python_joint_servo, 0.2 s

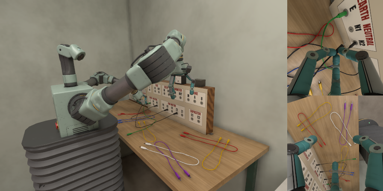R joints 138 51 -112 95 164 -131 -50, 448 -337 1152, 5 -5 -100, -74 67 -7, 95, tips 0 -56 146, 48 28 147, -47 28 147. L joints 103 48 -110 108 -142 76 55, 612 267 927, 59 6 -81, 80 9 59, 6, tips 0 17 147, 9 -1 142, -7 -1 142. Torso joints 301. Base. Camera -70 -883 1330, 49 84 -24, 85 -52 -6
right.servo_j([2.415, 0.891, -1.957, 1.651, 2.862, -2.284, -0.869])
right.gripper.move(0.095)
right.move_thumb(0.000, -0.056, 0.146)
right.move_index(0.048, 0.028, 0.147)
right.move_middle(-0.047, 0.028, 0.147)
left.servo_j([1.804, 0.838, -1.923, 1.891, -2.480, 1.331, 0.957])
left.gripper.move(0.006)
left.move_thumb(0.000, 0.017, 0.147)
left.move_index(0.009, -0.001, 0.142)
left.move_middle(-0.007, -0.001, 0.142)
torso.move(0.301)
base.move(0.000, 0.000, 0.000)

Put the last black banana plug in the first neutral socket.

right.servo_j([2.414, 0.891, -1.957, 1.650, 2.862, -2.284, -0.870])
right.move_thumb(0.000, -0.056, 0.147)
right.move_middle(-0.048, 0.028, 0.147)
left.servo_j([1.739, 0.858, -1.902, 1.755, -2.407, 1.172, 0.817])
left.gripper.move(0.000)
left.move_thumb(0.000, 0.016, 0.147)
left.move_index(-0.001, 0.001, 0.137)
left.move_middle(0.004, 0.002, 0.135)
